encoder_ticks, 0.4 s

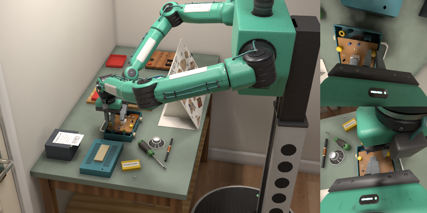R joints 78 28 -116 82 133 -21 114, 619 -14 70, 9 72 -69, 99 -12 1, 0. L joints 75 7 -103 59 84 -70 -41, 671 6 53, 0 0 -100, 99 -11 0, 14. Torso joints 763. Base. Camera 278 1639 1245, 8 -83 -55, -100 -10 0
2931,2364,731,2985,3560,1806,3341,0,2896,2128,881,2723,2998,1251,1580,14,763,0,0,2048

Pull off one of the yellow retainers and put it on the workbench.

2923,2352,718,2968,3557,1802,3345,0,2911,2135,889,2739,3003,1236,1585,0,762,0,0,2048
